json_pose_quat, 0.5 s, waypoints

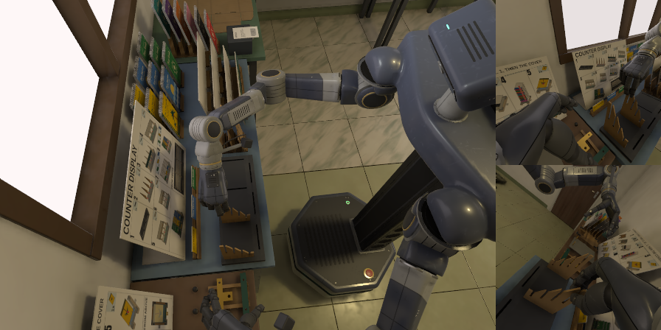R 549 40 938, -2 14 -99, 1 99 14, 0, tips 15 40 124, 23 53 126, 7 54 125, -9 40 59, -20 37 56. L 534 301 1003, -13 -55 -82, -93 35 -9, 96, tips 15 12 123, 21 -106 124, 4 -106 125, -13 -107 122, -28 -104 102. Base. Camera 503 367 1750, -4 -49 -87, -99 11 -1
{"right": {"position": [0.549, 0.040, 0.938], "rotation": [0.011, -0.006, -0.997, -0.071], "gripper": 0.000, "thumb": [0.015, 0.040, 0.124], "index": [0.023, 0.053, 0.126], "middle": [0.007, 0.054, 0.125], "ring": [-0.009, 0.040, 0.059], "little": [-0.020, 0.037, 0.056]}, "left": {"position": [0.534, 0.301, 1.003], "rotation": [0.217, 0.533, -0.792, 0.201], "gripper": 0.096, "thumb": [0.015, 0.012, 0.123], "index": [0.021, -0.106, 0.124], "middle": [0.004, -0.106, 0.125], "ring": [-0.013, -0.107, 0.122], "little": [-0.028, -0.104, 0.102]}, "base": [0.000, 0.000, 0.000]}

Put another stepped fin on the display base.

{"right": {"position": [0.551, 0.040, 0.934], "rotation": [0.016, -0.006, -0.997, -0.071], "thumb": [0.015, 0.041, 0.123], "index": [0.023, 0.053, 0.125], "middle": [0.007, 0.053, 0.124], "ring": [-0.010, 0.040, 0.058], "little": [-0.020, 0.036, 0.057]}}
